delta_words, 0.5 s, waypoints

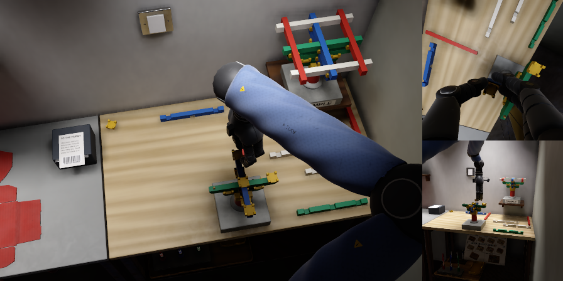R 74 1127 569, 3 100 -4, 49 -5 -87, 13, tips 0 -20 176, 15 6 176, -15 24 178. Base. Camera 1343, -1 88 47, 100 1 0

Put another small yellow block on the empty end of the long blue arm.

R right 1 down 10 away 3 tipnear 2 ccw 1 tipleft 1 close 13t500504499i500500500m500494498 B500500500
